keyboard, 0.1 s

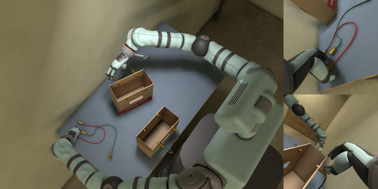R -110 1098 551, -18 91 -38, -76 -38 -54, 32, tips 13 17 104, 18 61 105, 3 62 105. L -319 1312 337, -19 98 7, -34 0 -94, 4, tips 14 -27 90, 15 -49 91, 5 -36 62. Base. Camera 1310, 0 92 39, 100 0 0

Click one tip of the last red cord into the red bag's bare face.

L> x3 thumb 0 -6 -3 index 1 4 -3
